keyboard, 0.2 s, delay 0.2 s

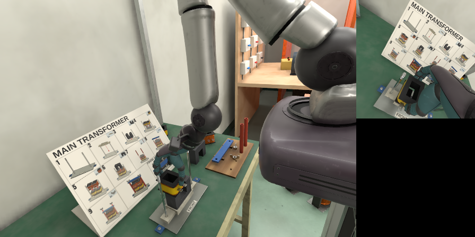R -73 402 451, -8 99 -12, -84 0 55, 63, tips 15 7 125, 23 85 126, 6 85 125, -10 43 56, -22 41 51. Base. Camera 539, -5 42 91, 99 12 0

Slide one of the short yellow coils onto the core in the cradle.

> f6 x14
